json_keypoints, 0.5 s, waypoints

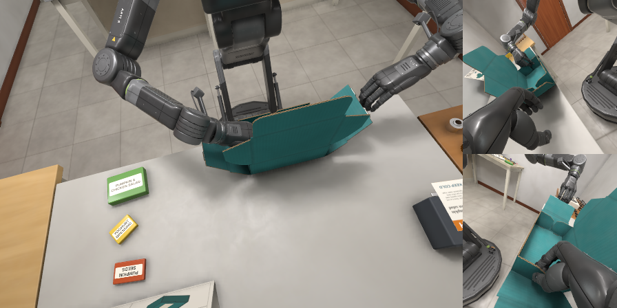R 413 -112 852, -20 4 -98, 5 100 3, 0, tips 16 39 124, 24 51 126, 5 51 122, -10 31 78, -19 32 72. L 404 283 903, 1 -9 -100, -5 99 -9, 45, tips 15 -17 124, 21 -77 125, 4 -77 125, -12 -78 122, -27 -79 110. Base. Camera 797 -138 1467, -49 -2 -87, 18 98 -12
{"right": {"points": [436.9, -117.1, 969.3, 412.6, -122.1, 851.4, 413.7, -102.1, 852.1], "thumb": [15.9, 39.2, 124.4], "index": [23.9, 50.6, 125.8], "middle": [5.4, 51.2, 121.8], "ring": [-9.5, 30.7, 77.9], "little": [-18.6, 32.1, 72.4]}, "left": {"points": [403.4, 293.1, 1022.3, 402.6, 315.0, 899.9, 406.1, 250.1, 905.6], "thumb": [15.0, -16.7, 124.5], "index": [20.7, -76.5, 125.2], "middle": [4.2, -77.3, 125.3], "ring": [-12.4, -77.9, 121.8], "little": [-27.1, -79.3, 109.6]}, "base": [0.0, 0.0, 0.000]}

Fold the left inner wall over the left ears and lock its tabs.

{"right": {"points": [439.5, -118.0, 961.5, 411.7, -123.4, 844.5, 412.9, -103.5, 845.0], "thumb": [26.3, 70.0, 109.6], "index": [19.0, 34.0, 118.6], "middle": [4.8, 33.6, 110.0], "ring": [-8.8, 31.0, 77.4], "little": [-17.3, 33.4, 73.2]}, "left": {"points": [417.1, 244.3, 1048.2, 416.7, 276.8, 928.2, 418.8, 212.0, 928.2], "thumb": [15.2, -16.8, 124.5], "index": [20.7, -76.7, 125.5], "middle": [4.2, -77.4, 124.9], "ring": [-12.5, -78.5, 121.8], "little": [-27.0, -79.1, 109.7]}}
